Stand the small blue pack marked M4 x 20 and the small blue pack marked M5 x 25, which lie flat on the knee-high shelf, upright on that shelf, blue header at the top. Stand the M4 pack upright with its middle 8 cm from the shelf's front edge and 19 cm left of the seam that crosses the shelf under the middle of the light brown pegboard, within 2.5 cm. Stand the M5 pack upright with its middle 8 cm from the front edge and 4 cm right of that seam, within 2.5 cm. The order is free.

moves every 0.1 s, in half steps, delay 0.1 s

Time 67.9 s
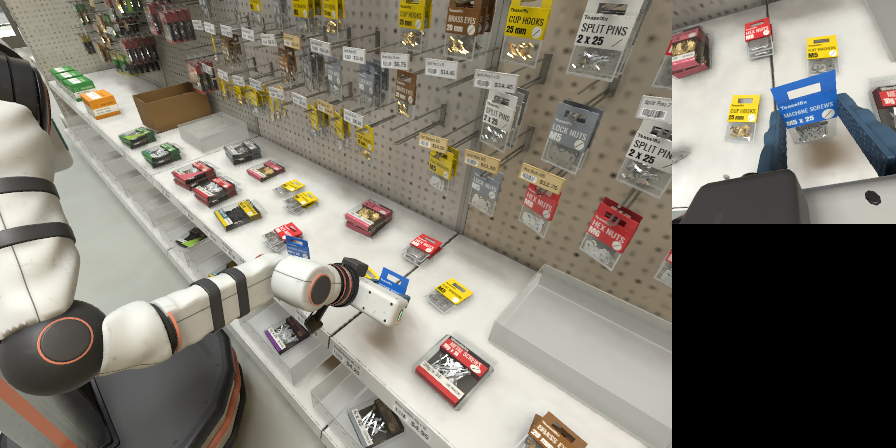C537 R515621370555561557574495433055e431566304

R478498494530500480500
R480500493530504480500
R480504497528506481500
R486502498527508479500
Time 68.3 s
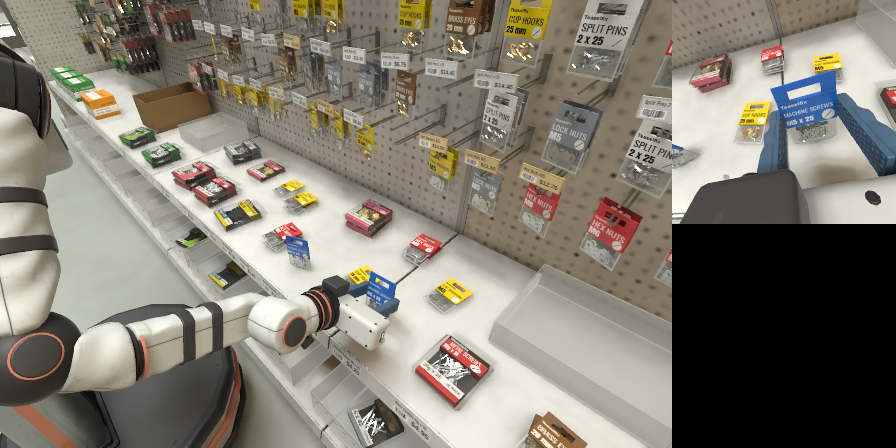C537 R510621369564538567573498432055e423569303

R495500496524512479500
R496502498519512483500
R496502501511506489500
R497500500503502498500
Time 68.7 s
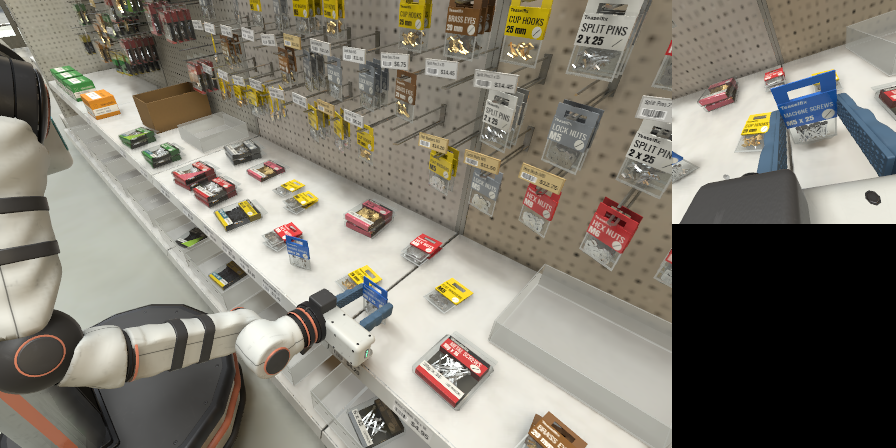C537 R509622368573517567568500426055e416576309

hold
R501498502500500500500
hold
R498500501
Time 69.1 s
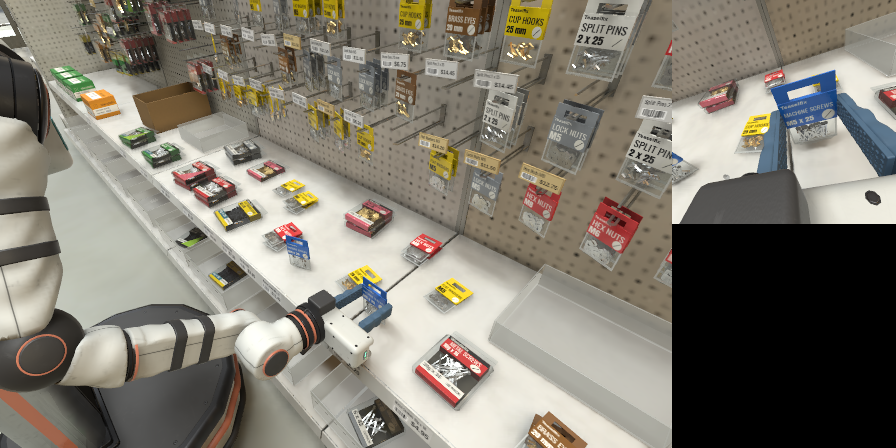C537 R509622368573516567567500426055e416576310

hold
hold
R501514502
R501528502
R498526501
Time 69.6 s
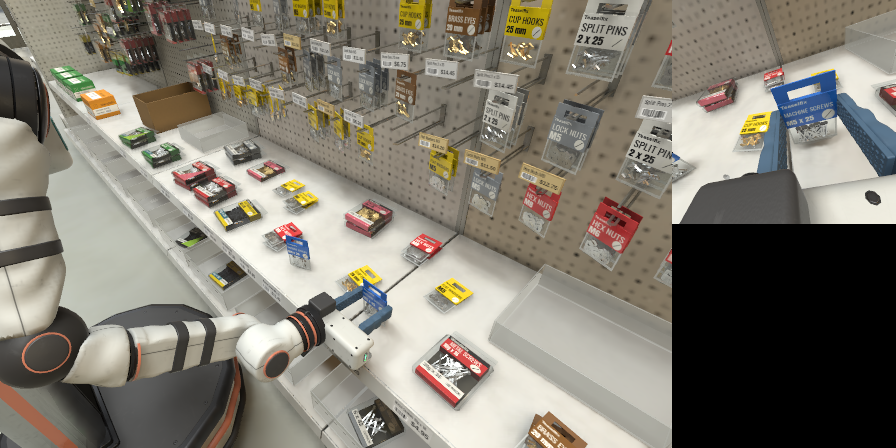C537 R509624368573516567567500426055e416577312

R498518501
R498512501
R498508501
hold
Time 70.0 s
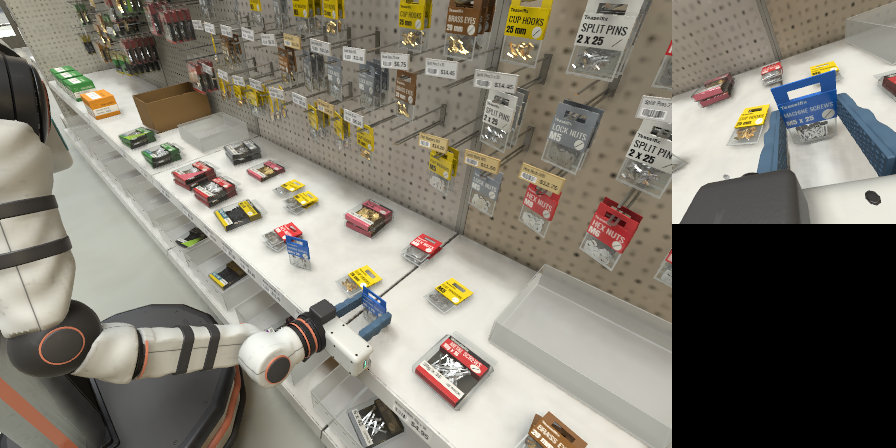C537 R508628369573516567567500426055e416580316

R500502500498500501535
hold
R498502501
hold
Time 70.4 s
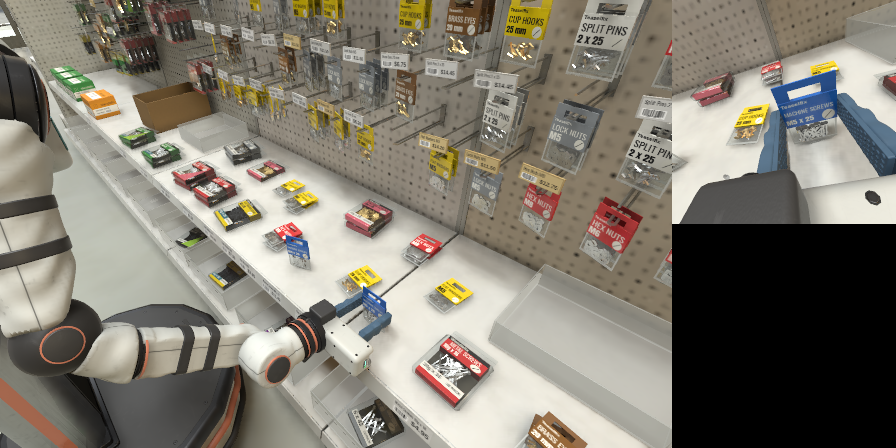C537 R508628369573516567567500426061e416580316

hold
hold
hold
R498500504
R495500506
